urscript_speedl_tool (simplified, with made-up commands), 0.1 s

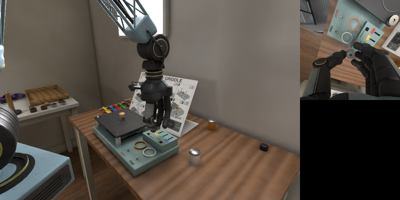R 12 311 589, 1 100 1, 45 -1 89, 24, tips 0 -22 175, 30 17 176, 0 25 179, -30 15 177. Base. Camera 484, -1 34 94, 100 3 0

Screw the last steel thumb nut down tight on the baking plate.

speedl(in_tool([0.103, 0.041, -0.008, -0.03, 0.07, -1.19]), a=5)
rq_move(240)
set_thumb([0.000, 0.000, 0.000])
set_index([0.000, 0.000, 0.000])
set_middle([0.000, 0.000, 0.000])
set_ring([0.000, -0.011, 0.008])
set_base([0.000, 0.000, 0.00])
